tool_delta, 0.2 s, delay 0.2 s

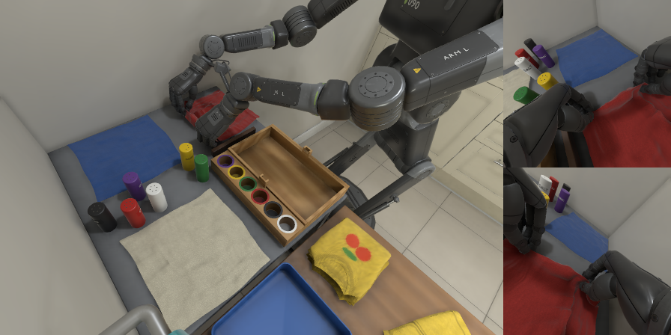R -179 579 688, -9 98 -15, -75 -17 -64, 0, tips 17 40 124, 23 51 126, 8 50 126, -13 47 122, -27 49 109. L -88 579 584, -9 94 34, 80 -14 58, 0, tips 17 -45 123, 22 -57 126, 4 -51 124, -12 -48 122, -28 -50 109. Base. Camera 608, 6 78 62, 100 -8 0

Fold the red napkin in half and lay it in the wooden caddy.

R499519504500500500500t503531483i497481491m497489494r500500500l500500500 L499481497500500500500t499491496i499510496m500502499l500500500 B500500500
